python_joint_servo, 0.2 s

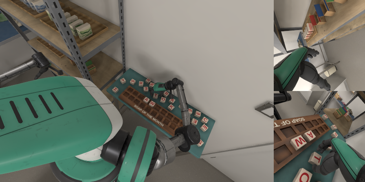R joints 52 44 -50 78 96 -79 -74, 501 -196 36, 1 1 -100, -7 100 1, 45, tips 15 16 125, 24 76 125, 7 76 126, -10 40 66, -21 39 59. L joints 72 116 -67 135 54 -89 23, 266 546 220, -43 57 -70, -90 -35 27, 96, tips 15 12 123, 21 -106 124, 4 -106 125, -13 -107 122, -28 -104 102. Torso joints 307. Base. Camera -17 -186 879, 50 14 -85, 35 -94 5
right.servo_j([0.914, 0.773, -0.875, 1.370, 1.681, -1.383, -1.286])
right.gripper.move(0.045)
right.move_thumb(0.015, 0.016, 0.125)
right.move_index(0.024, 0.076, 0.125)
right.move_middle(0.007, 0.076, 0.126)
right.move_ring(-0.010, 0.040, 0.066)
right.move_little(-0.021, 0.039, 0.059)
left.servo_j([1.251, 2.021, -1.178, 2.352, 0.950, -1.561, 0.407])
left.gripper.move(0.096)
left.move_thumb(0.015, 0.012, 0.123)
left.move_index(0.021, -0.106, 0.124)
left.move_middle(0.004, -0.106, 0.125)
left.move_ring(-0.013, -0.107, 0.122)
left.move_little(-0.028, -0.104, 0.102)
torso.move(0.307)
base.move(0.000, 0.000, 0.000)

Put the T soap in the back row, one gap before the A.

right.servo_j([0.905, 0.771, -0.876, 1.364, 1.678, -1.375, -1.296])
right.gripper.move(0.037)
right.move_thumb(0.015, 0.021, 0.125)
right.move_index(0.024, 0.071, 0.125)
right.move_middle(0.007, 0.070, 0.126)
